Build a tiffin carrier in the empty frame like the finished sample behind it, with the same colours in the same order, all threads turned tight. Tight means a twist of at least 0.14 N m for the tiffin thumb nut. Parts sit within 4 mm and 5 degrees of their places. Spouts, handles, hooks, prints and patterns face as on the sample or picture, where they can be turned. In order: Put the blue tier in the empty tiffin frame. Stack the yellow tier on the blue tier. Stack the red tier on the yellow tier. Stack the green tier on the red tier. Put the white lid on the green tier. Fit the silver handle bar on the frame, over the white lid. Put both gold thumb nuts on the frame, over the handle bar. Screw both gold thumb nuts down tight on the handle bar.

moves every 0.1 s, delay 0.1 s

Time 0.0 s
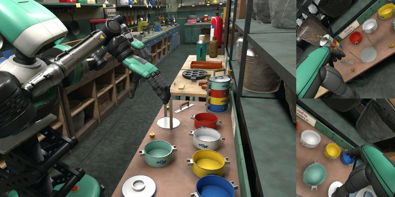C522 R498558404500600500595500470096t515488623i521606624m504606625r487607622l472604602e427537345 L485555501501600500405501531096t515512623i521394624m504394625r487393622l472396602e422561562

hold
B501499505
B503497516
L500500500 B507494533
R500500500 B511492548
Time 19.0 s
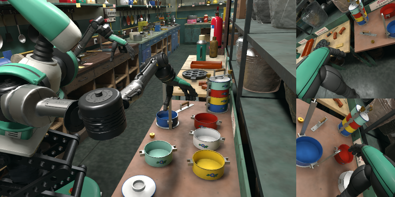C522 R529587444507600494570499571096t515475616i521618617m504618618r487619614l472615594e472550353 L462555539501600500401501488096t515512623i523394624m506394625r490460566l478461560e379561566

R517513448499479500500
R517513448499478499500
R517512448500478499500
R516513448499479500500
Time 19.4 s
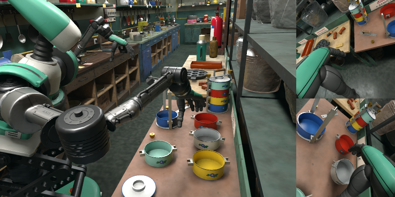C522 R535592423510599496546499589096t515475616i521618617m504618618r487619614l472615594e464555341 L462555539501600500401501488096t515512623i523394624m506394625r490460566l478461560e379561566

R516515449499479500500
R516518450499478499500
R515522452500478499500e499507499
R513524457500480499500
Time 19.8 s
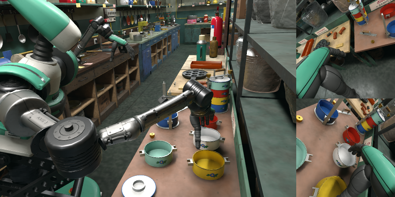C522 R541599402512599499518499598096t515475616i521618617m504618618r487619614l472615594e462558339 L462555539501600500401501488096t515512623i523394624m506394625r490460566l478461560e379561566

R510524470499484499500
R505520484499489499500
R502512494499494500500
R500504498
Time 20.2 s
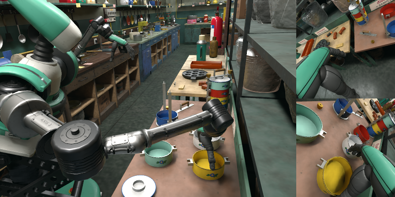C522 R544607394513599501501499600096t515475616i521618617m504618618r487619614l472615594e463561341 L462555539501600500401501488096t515512623i523394624m506394625r490460566l478461560e379561566

R500500500
hold
hold
hold
R501509499t500506503i500495503m500495503r500495503l500495504
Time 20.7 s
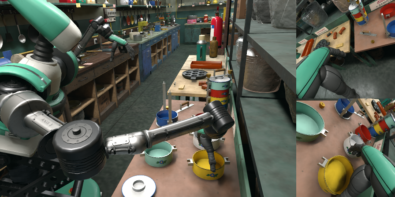C522 R544607394513599500500500600096t515475616i521618617m504618618r487619614l472615594e463561341 L462555539501600500401501488096t515512623i523394624m506394625r490460566l478461560e379561566

R502517499
R501519499i500496503m500495503r500495503l500495504
R500512500i500496503m500495503r500496503l500495503
R499505500i500496503m500495503r500496503l500496503
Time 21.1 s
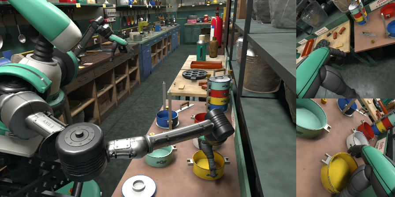C522 R545614393512599500501500600096t515481619i521613620m504612622r488613618l472609599e463564342 L462555539501600500401501488096t515512623i523394624m506394625r490460566l478461560e379561566

Rt500501501i500494504m500495503r500495503l500496503
R500500500t500502501i500493503m500495502r500494503l500496503
Rt500505503i500493503m500495501r500494502l500495503
Rt500504502i500499500m500495500r500495501
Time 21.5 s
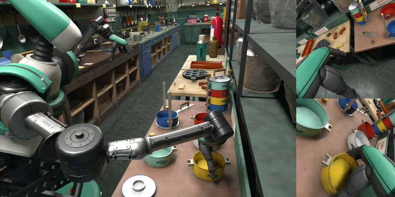C522 R545614393513599500501500600096t515481620i521605624m504606625r488606622l472603603e463564342 L462555539501600500401501488096t515512623i523394624m506394625r490460566l478461560e379561566

Rt500501500m500494500r500495500
Rm500494500r500496500
Ri500502499m500494500r500496500
Rt500507502i500499500m500498500l500498501
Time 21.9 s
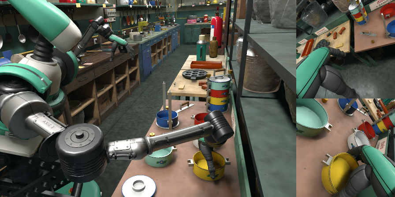C522 R545614393512599500501500600096t515482620i521607623m504599625r488601622l472602604e463564342 L462555539501600500401501488096t515512623i523394624m506394625r490460566l478461560e379561566

Rt500522506i500491503m500496501
Rt500536505i499483504m500492501
Rt501537504i499482504m500487501
Ri499481504m500485500l500499501
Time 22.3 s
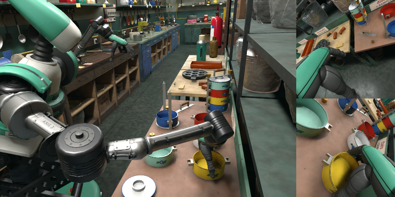C522 R545614393513599500501500600096t515489623i521605624m504602625r488599622l472600605e463564342 L462555539501600500401501488096t515512623i523394624m506394625r490460566l478461560e379561566

Rm501484500r500499500
hold
hold
R500490501500502500500i499480504m500483500r500495501
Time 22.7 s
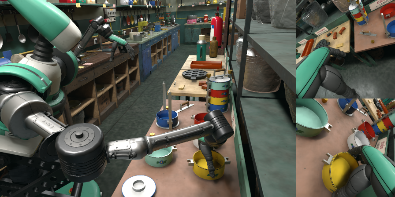C522 R545614393513599500501500600096t515489623i521605624m504602625r488599622l472598606e464564342 L462555539501600500401501488096t515512623i523394624m506394625r490460566l478461560e379561566

R500477501500505500500
R500460502501510500500e496483490
R499449505501515500500t498534502m501483500
R497444510500517500500
